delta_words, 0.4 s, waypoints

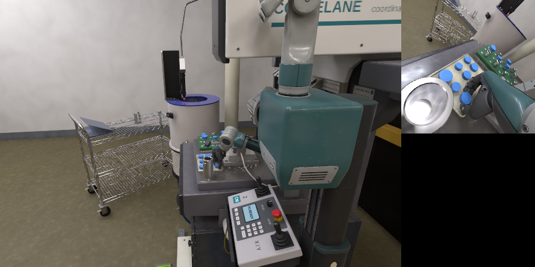R 73 590 1077, 0 100 0, -32 0 95, 27, tips 15 25 124, 24 66 126, 6 67 125, -10 40 66, -21 39 60. Base. Camera 610, -1 36 93, 100 3 0

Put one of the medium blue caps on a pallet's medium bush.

R right 1 up 16 close 17t501513497i499493498m500493497r500500495l501501495 B500500500
